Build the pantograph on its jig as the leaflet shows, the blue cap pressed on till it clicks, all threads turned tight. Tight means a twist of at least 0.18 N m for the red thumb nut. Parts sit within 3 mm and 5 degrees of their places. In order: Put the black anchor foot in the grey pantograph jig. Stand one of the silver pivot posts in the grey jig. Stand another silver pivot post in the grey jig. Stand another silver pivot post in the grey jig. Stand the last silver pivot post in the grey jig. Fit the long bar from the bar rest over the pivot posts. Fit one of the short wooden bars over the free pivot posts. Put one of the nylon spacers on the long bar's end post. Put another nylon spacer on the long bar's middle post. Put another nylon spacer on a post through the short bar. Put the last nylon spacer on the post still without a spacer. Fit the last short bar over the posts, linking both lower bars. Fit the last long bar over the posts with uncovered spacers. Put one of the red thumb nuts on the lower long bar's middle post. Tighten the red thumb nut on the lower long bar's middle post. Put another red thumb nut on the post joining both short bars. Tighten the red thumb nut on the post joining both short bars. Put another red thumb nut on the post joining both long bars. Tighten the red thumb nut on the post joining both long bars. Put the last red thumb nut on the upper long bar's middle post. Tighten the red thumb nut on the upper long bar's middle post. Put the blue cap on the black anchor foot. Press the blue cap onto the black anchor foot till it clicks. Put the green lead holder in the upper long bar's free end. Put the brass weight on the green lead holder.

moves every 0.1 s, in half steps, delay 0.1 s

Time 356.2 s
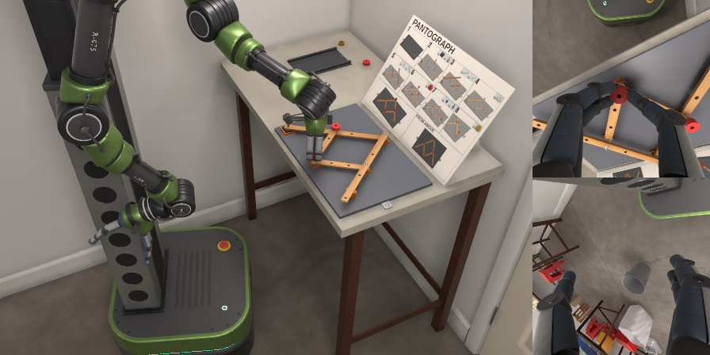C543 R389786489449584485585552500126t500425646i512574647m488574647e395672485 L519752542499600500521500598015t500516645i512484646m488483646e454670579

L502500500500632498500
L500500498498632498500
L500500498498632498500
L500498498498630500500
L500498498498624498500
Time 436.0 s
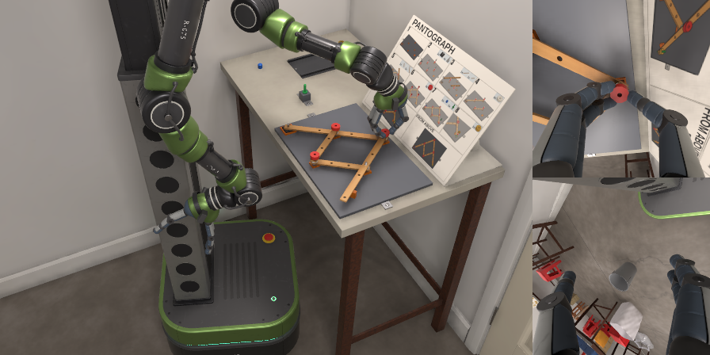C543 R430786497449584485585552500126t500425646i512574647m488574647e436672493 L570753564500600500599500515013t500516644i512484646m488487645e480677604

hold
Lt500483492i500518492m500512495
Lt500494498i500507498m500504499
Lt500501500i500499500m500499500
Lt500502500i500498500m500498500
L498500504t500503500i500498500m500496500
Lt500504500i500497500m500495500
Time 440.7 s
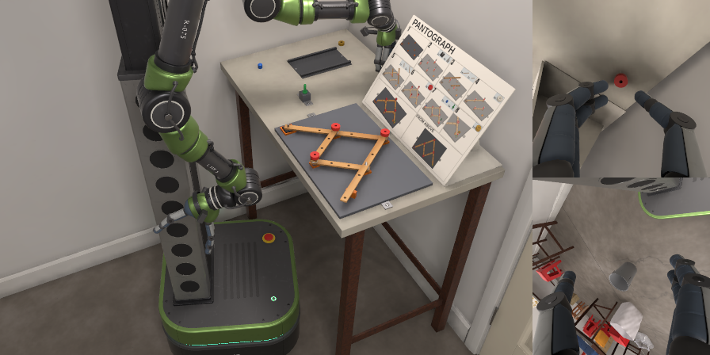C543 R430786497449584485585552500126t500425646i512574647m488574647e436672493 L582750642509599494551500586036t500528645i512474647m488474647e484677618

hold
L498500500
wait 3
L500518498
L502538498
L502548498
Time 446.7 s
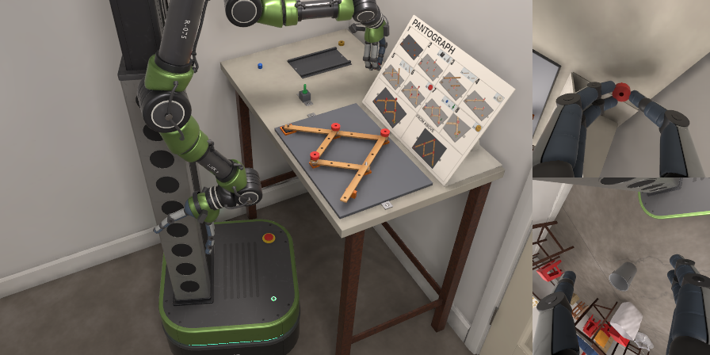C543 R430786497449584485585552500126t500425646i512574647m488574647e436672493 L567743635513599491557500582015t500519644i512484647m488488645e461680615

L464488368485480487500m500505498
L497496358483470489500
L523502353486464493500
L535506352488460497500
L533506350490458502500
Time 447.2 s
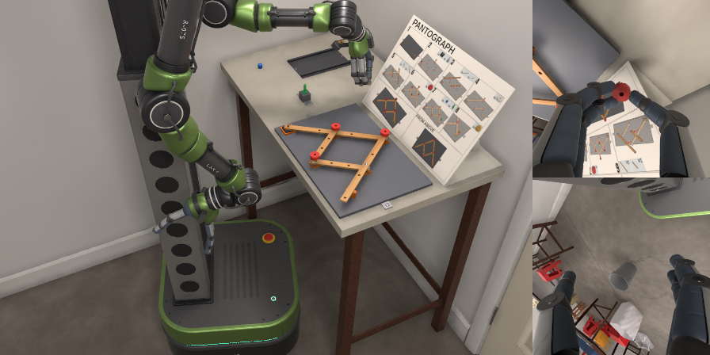C543 R430786497449585485585552500126t500425646i512574647m488574647e436672493 L562741605524596486541503591015t500519644i512484647m488488645e460679615

L525504349492456506500
L515502347497456512500
L503500346501454516500
L489498346505454520500
L477496349507454522500
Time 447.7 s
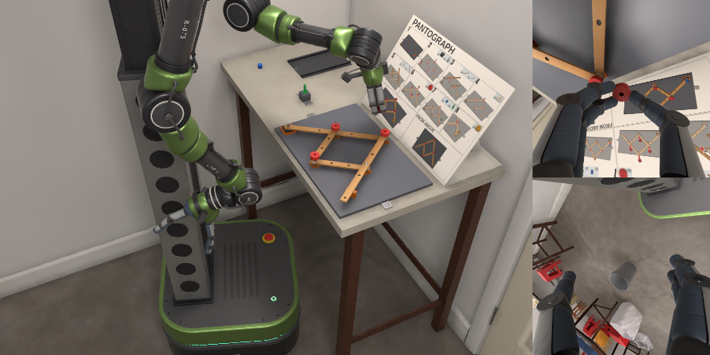C543 R430786497449584485585552500126t500425646i512574647m488574647e436672493 L566742571522597492507507600015t500519644i512484647m488488645e482677602

L467496351507454520500
L461498356507454516500
L462508374505458512500
L467518399502466508500
L479524439500480504500
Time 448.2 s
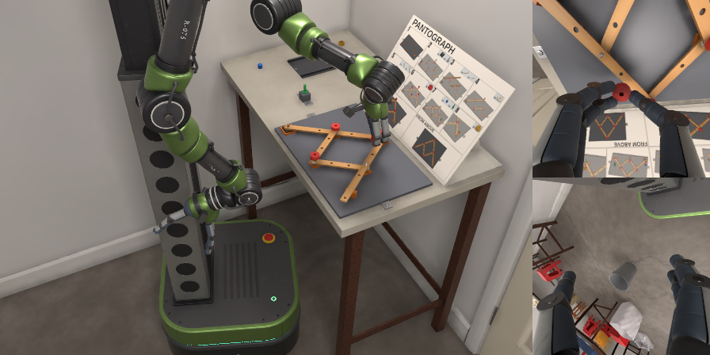C543 R430786497449584485585552500126t500425646i512574647m488574647e436672493 L559742542512599503475501597015t500519644i512484647m488488645e496667582

L489524474498490502500
L496516496
L498508502
hold
hold
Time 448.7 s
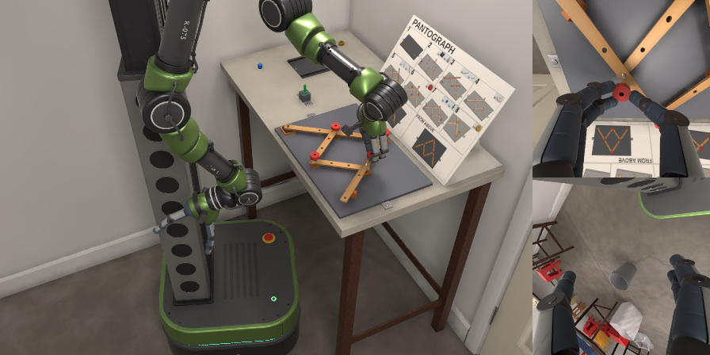C543 R430786497449584485585552500126t500425646i512574647m488574647e436672493 L556747534510599504466500594015t500519644i512484647m488488645e501662574

hold
L490502498
L484506497500502500500
L482510499
L486510499
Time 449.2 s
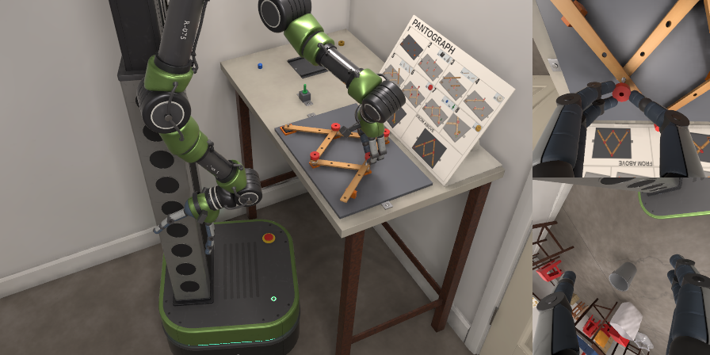C543 R430786497449584485585552500126t500425646i512574647m488574647e436672493 L555748534510599504467500594015t500519644i512484647m488488645e500662574

L492512500
L496512500
L500508500
L500506500
L500502502
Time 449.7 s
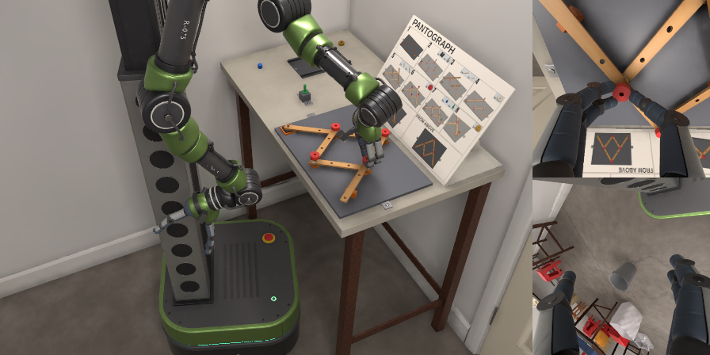C543 R430786497449584485585552500126t500425646i512574647m488574647e436672493 L554750533510599504467500594015t500519644i512484647m488488645e500661573

L498502504
L496502504
L494502504
L496506502
L496508502
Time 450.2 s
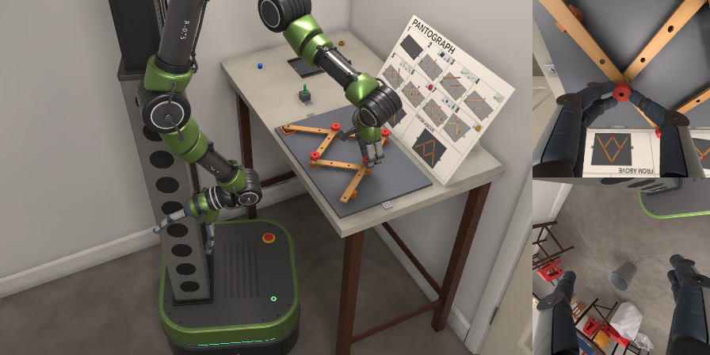C543 R430786497449584485585552500126t500425646i512574647m488574647e436672493 L554751534510599504467500594015t500519644i512484647m488488645e500661574

L498508502
hold
hold
hold
L500502500504540502500
L500502498508582504500
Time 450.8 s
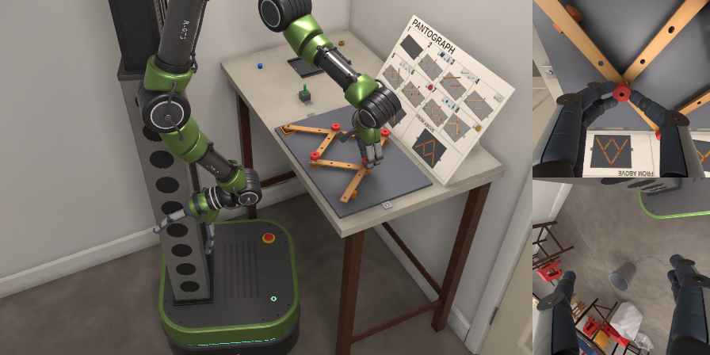C543 R430786497449584485585552500126t500425646i512574647m488574647e436672493 L554752533510599503472500596015t500519645i512484646m488489645e500661573

L500502498510612504500
L498500498512620503500
L498500498512620503500
L498502498512620503500
L498502498512620501500
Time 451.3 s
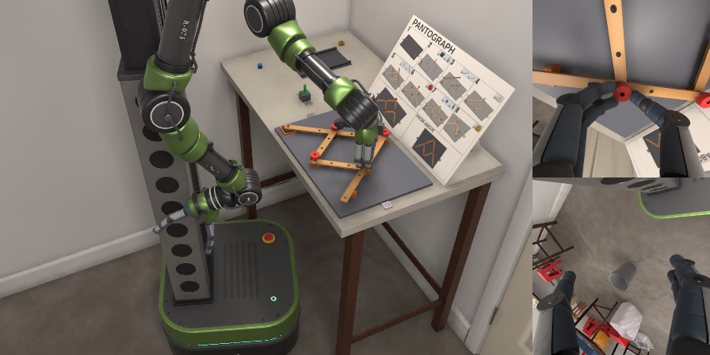C543 R430786497449585485585552500126t500425646i512574647m488574647e436672493 L553752533509600503556493582015t500520645i512485646m488490645e489669581

L496502498512622501500
L496502500512622501500
L496502500512622501500
L496502500510622502500
L496502500510620504500
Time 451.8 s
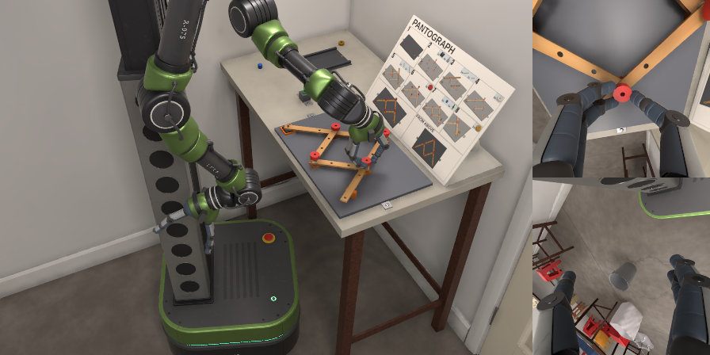C543 R430786497449585485585552500126t500425646i512574647m488574647e436672493 L553752532509600504599491512015t500520645i512484646m488490644e480675592

L496500500510612502500
L498500500508604502500
L498500500504582500500
L500500500502548500500
hold
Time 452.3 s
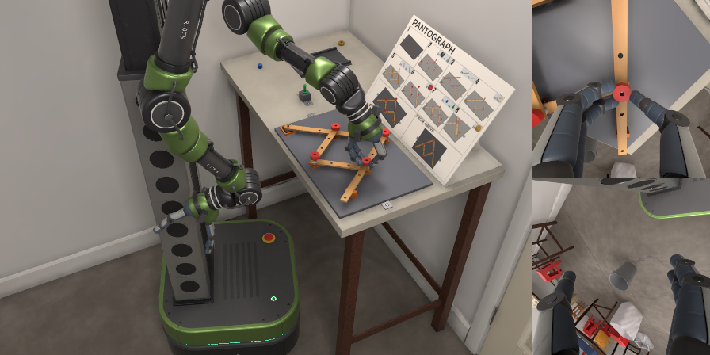C543 R430786497449584485585552500126t500425646i512574647m488574647e436672493 L552752533510599504578495438015t500519645i512484646m488490644e474678602

hold
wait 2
Lt500496499i500505499m500502499
L500500498498498500500t500501500i500501500m500501500
L500498498498484500500t500502500i500499500m500499500
L500496498496464498500t500503500i500497500m500497500
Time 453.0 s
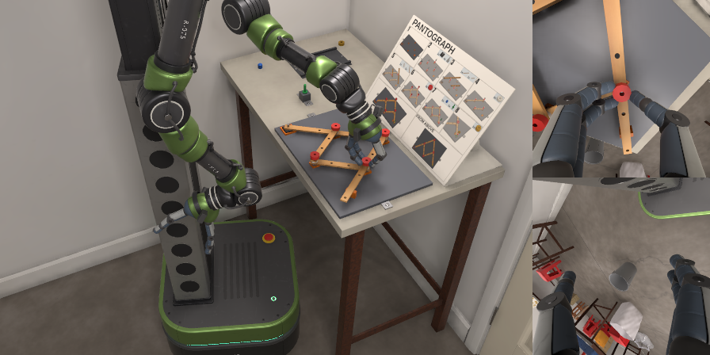C543 R430786497449585485585552500126t500425646i512574647m488574647e436672493 L552752533510599504579495438017t500521645i512483647m488489645e474678602

L500496498494436498500t500504500i500496500m500496500
L502496498492414496500t500503500
L502496500490394494500t500501500i500496500m500493501
L504496500488380495500m500493501
L506496500486370495500m500493502
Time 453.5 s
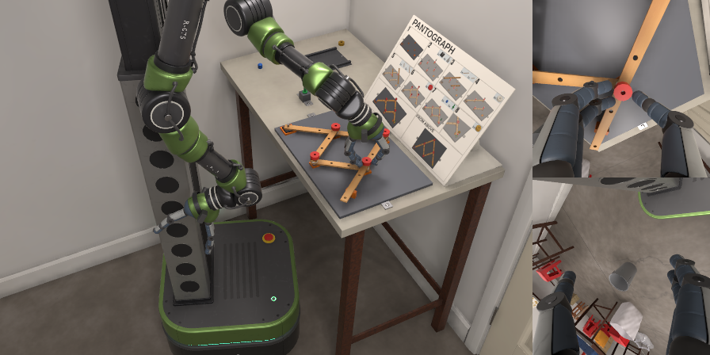C543 R430786497449585485585552500126t500425646i512574647m488574647e436672493 L552751533509600504600491500026t500524645i512478647m488483645e477676596

L506496500486366495500m500495501
L506498502488366495500t500500501
L504498504488366495500
L502498504488366495500
L500498506488366497500
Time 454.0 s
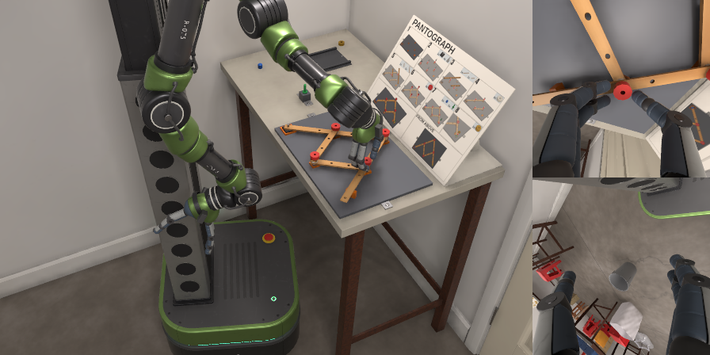C543 R430786497449584485585552500126t500425646i512574647m488574647e436672493 L553751532510599502559492581029t500524646i512477647m488478646e486671584

L500498506488366497500
L498498508488366497500
L498498508488366497500
L496498508486366497500
L496498506486366497500
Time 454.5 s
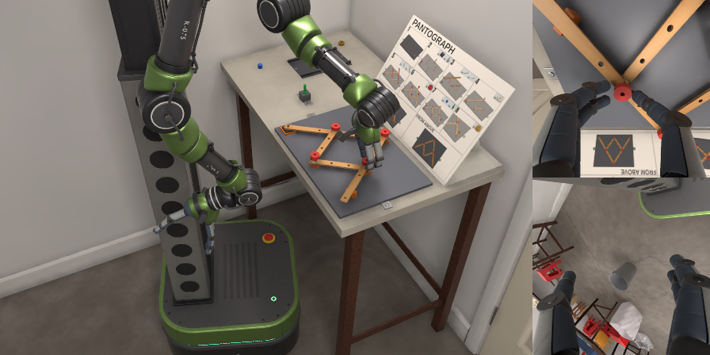C543 R430786497449584485585552500126t500425646i512574647m488574647e436672493 L553751534511599503460501592029t500524646i512477647m488478646e499662574

L496498506486366497500
L496498504486366497500
L494500504486366497500
L492498502486366497500
L492498502486366497500
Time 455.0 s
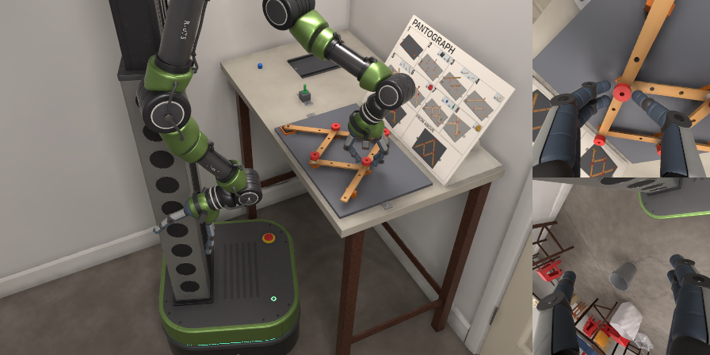C543 R430786497449584485585552500126t500425646i512574647m488574647e436672493 L553751534511599504401511501029t500524646i512477647m488478646e501665583

L492498502486366497500
L492500500486366495500
L492500500486366495500
L494500498486366495500
L496498498484366495500t500494500i500506500m500504501
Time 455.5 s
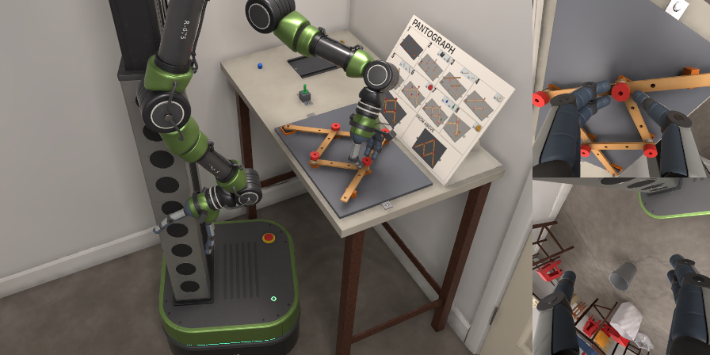C543 R430786497449584485585552500126t500425646i512574647m488574647e436672493 L552751534510599505450509414029t500524646i512477647m488478646e488674596

L496500496486366493500
L496498496488392495500m500505500
L498498496492436494500t500499500i500506500m500506500
L500500500i500501499m500506499
L498504502498494498500m500506500
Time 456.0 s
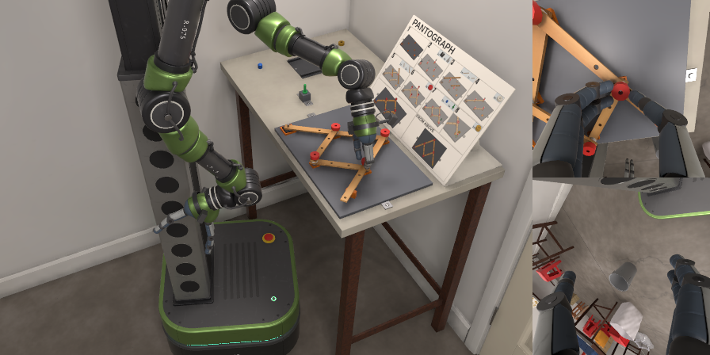C543 R430786497449585485585552500126t500425646i512574647m488574647e436672493 L552751533510599503517502401019t500519646i512481648m488484647e478677602

L498504502502522500500m500505500
L498504504508564502500m500505500
L500500504512602503500m500505500
L500500504512622505500t500497499m500501500
L502498504512628505500t500492497i500505498m500502498
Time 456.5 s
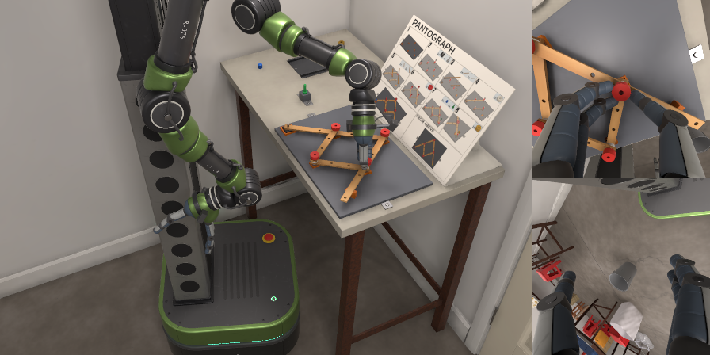C543 R430786497449585485585552500126t500425646i512574647m488574647e436672493 L552752534511599504467508406016t500520646i512481647m488491647e484676598

L502498504512630507500t500489496i500508498m500505497
L504496504512630507500t500489496i500509497m500506497
L504496502512628507500t500491497i500509497
L504496500512628505500i500510497
L504496500514628505500
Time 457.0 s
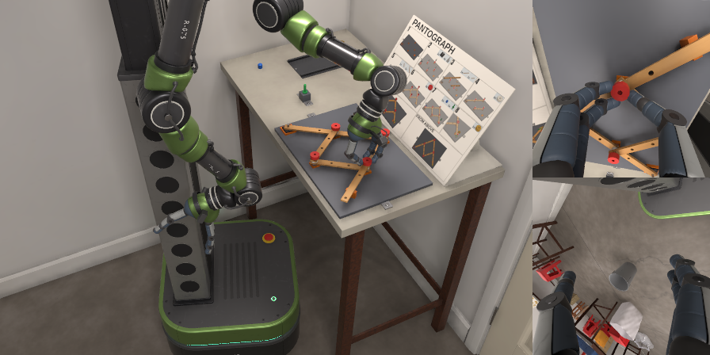C543 R430786497449584485585552500126t500425646i512574647m488574647e436672493 L552752535510599503403511477012t500516645i512481646m488492645e498668587

L504496498514628503500
L504494498514630503500
L504496496514630503500
L502496494514630503500
L502496494516628503500
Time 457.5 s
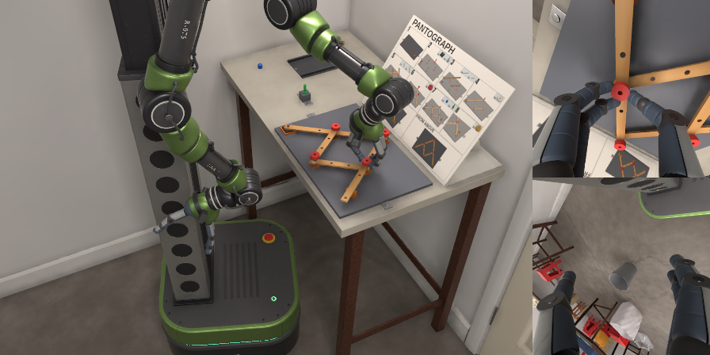C543 R430786497449584485585552500126t500425646i512574647m488574647e436672493 L554752534510599502422507562012t500516645i512482646m488493645e503662577

L500496494516628503500
L498496494514630503500
L496496494514630503500
L496496494514630501500t500490496i500508498m500503499
L494496494514630501500
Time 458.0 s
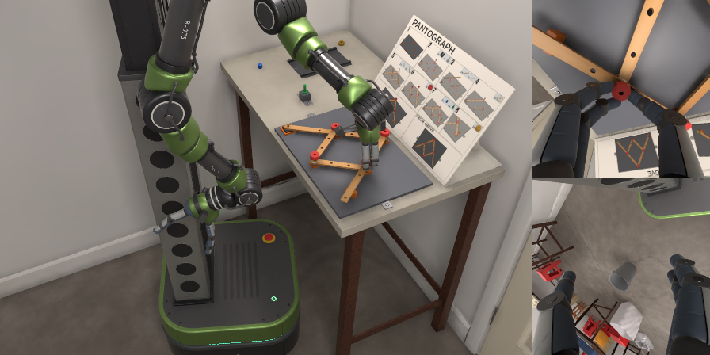C543 R430786497449584485585552500126t500425646i512574647m488574647e435672493 L554752533509600503518496598012t500517645i512483646m488494645e494665576

L494496496514630501500
L494496496512630501500
L494498498512630501500
L494498498512630501500m500501500
L494496500512630501500
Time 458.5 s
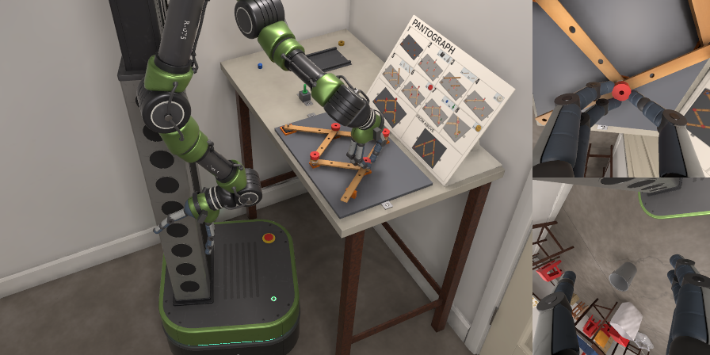C543 R430786497449584485585552500126t500425646i512574647m488574647e436672493 L553752532508600504592491537012t500517645i512483646m488494645e482674589

L494496502510630502500
L494498502510624502500
L494498502508614500500
L496496504506602500500
L498496502504570500500
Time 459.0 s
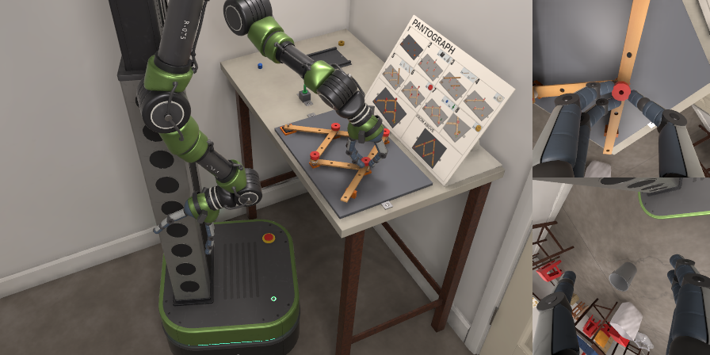C543 R430786497449584485585552500126t500425646i512574647m488574647e436672493 L552752532509600505586495449012t500517645i512483646m488494645e475678601

L500496502500536498500
hold
Lt500493498i500507498m500499500
hold
hold
L500498500500500500500m500501500
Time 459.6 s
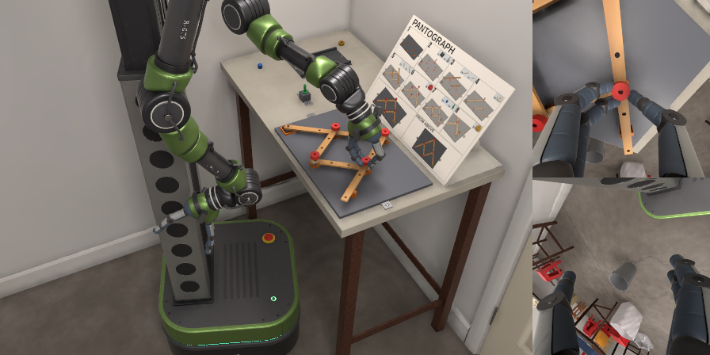C543 R430786497449584485585552500126t500425646i512574647m488574647e436672493 L552752533510599503577494436012t500516645i512482647m488492645e474678602

Lt500496499i500504499m500501500
Lt500499500i500501500m500501500
L500498500498492500500t500502500i500499500m500499500
L500498500496476498500t500503500i500498500m500497500
L500498500496454498500t500504500i500496500m500495500
L500498500494428498500t500506500i500494500m500488501
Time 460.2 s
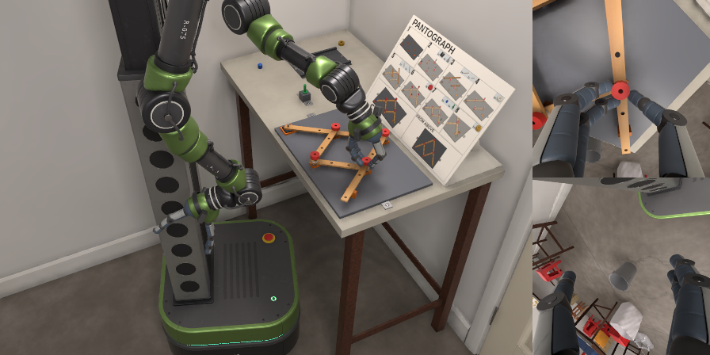C543 R430786497449584485585552500126t500425646i512574647m488574647e436672493 L552752532510599503582494443016t500519646i512480647m488491646e475678602

L502498500492406496500t500504500i500496500m500488501
L502498500490388494500t500503500i500499500m500490501
L504498500488376495500m500494500
L506498502486370495500
L506496502488366495500
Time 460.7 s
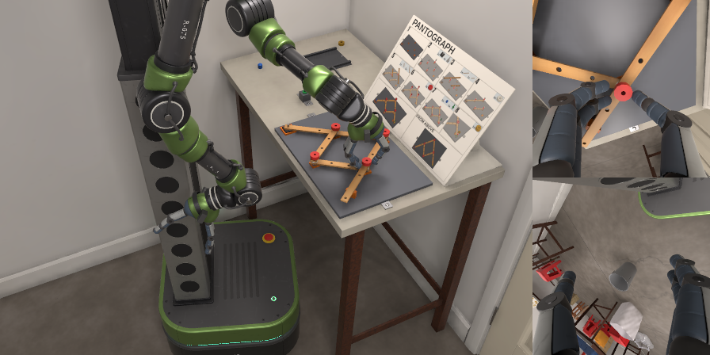C543 R430786497449585485585552500126t500425646i512574647m488574647e436672493 L552752532509600503598491518029t500524646i512476647m488478647e480675592

L504496502488366495500i500501500
L502496502488366495500
L502498506488366495500
L500498506488366497500
L500498508488366497500
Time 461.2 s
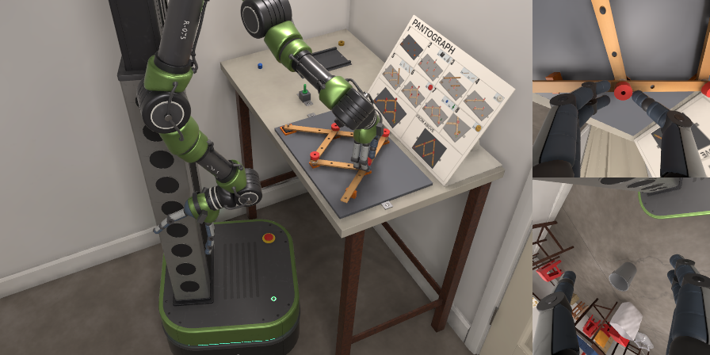C543 R430786497449585485585552500126t500425646i512574647m488574647e436672493 L554751533511599503534494594029t500524646i512477647m488477646e493666577

L498498508488368497500
L498498508488368497500
L496498506486368497500
L496498506486366497500
L496498506486366497500
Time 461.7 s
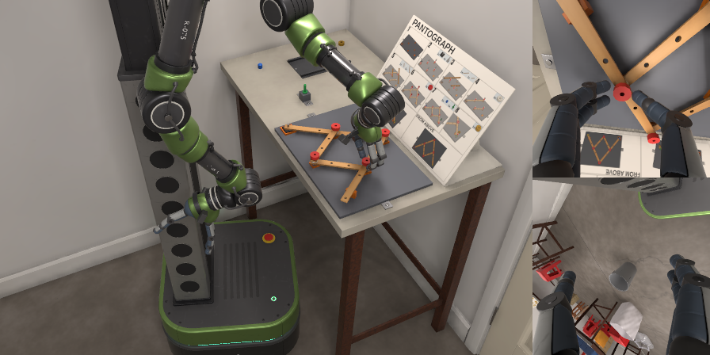C543 R430786497449584485585552500126t500425646i512574647m488574647e436672493 L553751534511599503437504577029t500524646i512477647m488477646e503661575

L496498504486366497500
L494500504486368497500
L492500502486368497500
L492500502486368497500
L492498500486366495500
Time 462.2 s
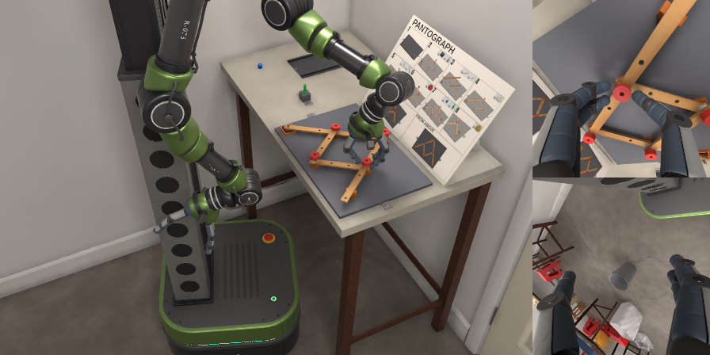C543 R430786497449584485585552500126t500425646i512574647m488574647e436672493 L553751534510599504402511485029t500524646i512477647m488477646e499668587

L492498500486366495500
L492498500486368495500
L494498498486368495500t500496500i500504500m500503500
L496500498486368495500t500495500i500506500m500504500
L496500496486372495500t500495500m500504500
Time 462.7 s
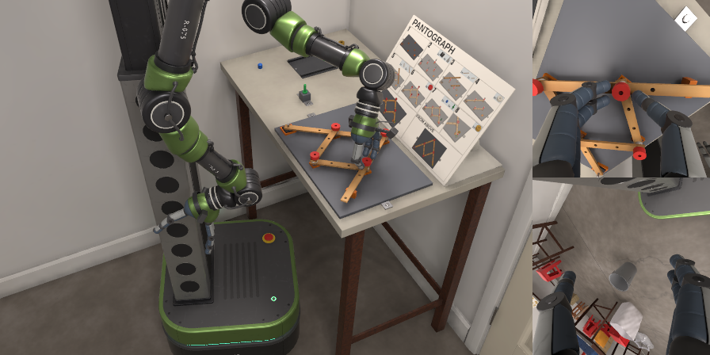C543 R430786497449584485585552500126t500425646i512574647m488574647e436672493 L552751534510599505454509412029t500523646i512477647m488478646e487675597

L498500496488408495500t500494500i500506500m500504501
L498498498492452496500t500499499i500501499m500504500
L500500500t500501500m500505500
L498502502500502500500i500501499m500506500
L500504502504538500500m500505500
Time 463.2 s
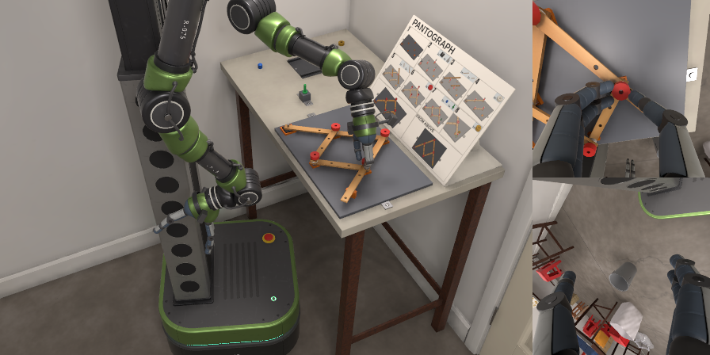C543 R430786497449585485585552500126t500425646i512574647m488574647e436672493 L552751533510599503514502401019t500519646i512481647m488484647e478677602

L498502504510582502500i500501500m500505500
L500500504512614503500m500506500
L502498504512626505500m500506500
L502498504512626505500t500499500m500501500
L502498504512628505500t500495498i500504498m500502498
